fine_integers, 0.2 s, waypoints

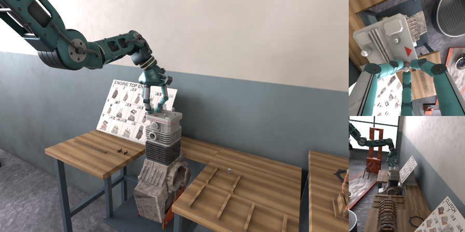R 586 -204 244, 0 0 -100, -37 93 0, 17, tips 0 -17 153, 14 8 153, -14 8 152. Base. Camera -183 -418 485, 94 16 -32, 18 -98 4
58594,-20394,24394,5898,-30825,17,1680,0,-1713,15275,1433,827,15293,-1423,822,15218,0,0,0

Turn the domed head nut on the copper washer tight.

58594,-20394,24594,7585,-30449,64,1685,0,-1662,15228,1297,776,15165,-1424,814,15234,-46,0,-9
